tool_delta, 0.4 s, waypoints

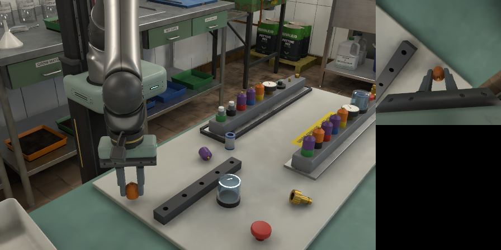R -120 497 626, 0 100 0, -100 0 -7, 26. Camera 542, 0 48 88, 100 0 0

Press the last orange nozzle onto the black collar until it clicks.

R398413455500500500474
